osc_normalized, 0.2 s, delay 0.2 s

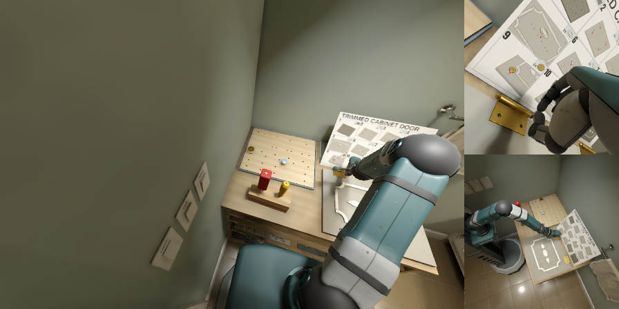R 655 -238 62, 13 -15 -98, 95 -27 17, 0, tips 18 35 106, 19 54 109, 7 45 66. Base. Camera 13 194 816, 60 18 -78, 28 -96 0

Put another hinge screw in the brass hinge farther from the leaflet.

[0.001, 0.001, -0.028, 0.000, 0.000, 0.000, 0.99, 0.000, 0.000, 0.000, 0.000, 0.000, 0.000, 0.000, 0.000, 0.000, 0.000, 0.000, 0.000]
